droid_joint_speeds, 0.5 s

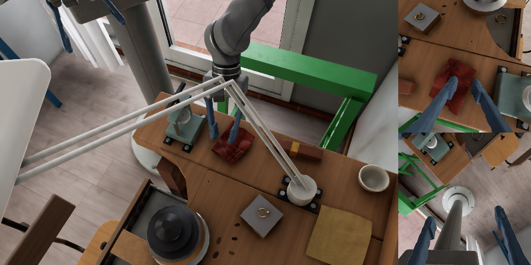R joints 111 33 -74 124 -104 127 -140, 327 -94 241, 0 0 -100, 20 -98 0, 124. L joints 109 37 -121 109 -118 52 23, 596 110 29, 42 -26 -87, -65 -75 -9, 31. Camera 952 -9 731, -48 8 -87, 36 93 -11

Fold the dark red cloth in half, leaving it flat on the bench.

[0.00, 0.00, 0.00, 0.00, 0.00, 0.00, 0.00, 0.00, -0.07, 0.22, 0.08, 0.06, -0.05, -0.26, -0.02, 0.32]
